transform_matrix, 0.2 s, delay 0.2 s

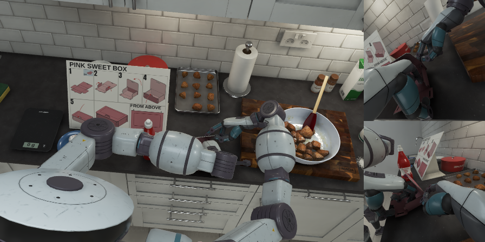R 705 -306 945, -54 23 -81, 39 92 0, 0, tips 44 96 117, 40 136 149, 8 50 80. L 622 -261 930, 7 3 -100, -88 -47 -8, 27, tips 25 -25 134, 25 -90 135, 8 -54 93. Camera -104 -209 2121, 60 7 -79, 20 -98 7
right matrix: -0.744 0.391 -0.542 0.705 0.315 0.921 0.231 -0.306 0.589 0.002 -0.808 0.945; gripper: 0.000; thumb: 0.044 0.096 0.117; index: 0.040 0.136 0.149; middle: 0.008 0.050 0.080
left matrix: 0.467 -0.881 0.071 0.622 -0.884 -0.466 0.032 -0.261 0.005 -0.078 -0.997 0.930; gripper: 0.027; thumb: 0.025 -0.025 0.134; index: 0.025 -0.090 0.135; middle: 0.008 -0.054 0.093

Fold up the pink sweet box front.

right matrix: -0.749 0.372 -0.548 0.703 0.305 0.928 0.214 -0.307 0.588 -0.007 -0.809 0.941; index: 0.041 0.124 0.153
left matrix: 0.474 -0.878 0.064 0.640 -0.880 -0.473 0.038 -0.252 -0.003 -0.074 -0.997 0.943; gripper: 0.009; thumb: 0.024 -0.033 0.131; index: 0.024 -0.090 0.135
